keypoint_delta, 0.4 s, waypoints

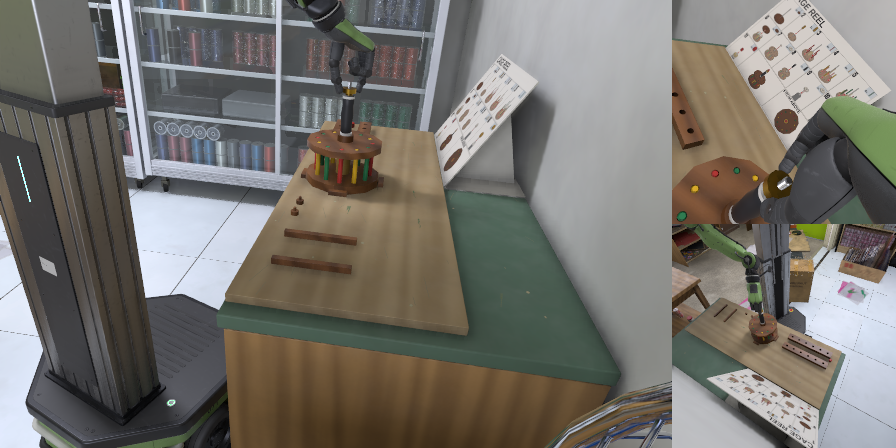R 44 203 987, 4 100 1, 89 -3 46, 17, tips 17 24 125, 15 68 126, 6 45 70, -10 42 62. Base. Camera 1169, 3 48 88, 100 -7 0

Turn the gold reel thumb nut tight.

R500501500505500502496500498t482505500i518496499m500500500r500500500 B500500500
